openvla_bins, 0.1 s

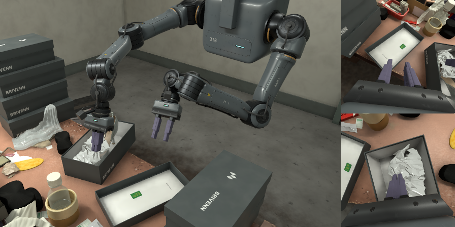R -273 126 1036, -16 97 18, -92 -22 34, 2. L -36 81 987, -25 96 -15, -93 -20 30, 33. Base. Camera 729, 2 -86 -51

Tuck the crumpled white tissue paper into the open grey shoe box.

127 134 127 126 128 128 86 125 128 128 128 128 128 90 128 128 128
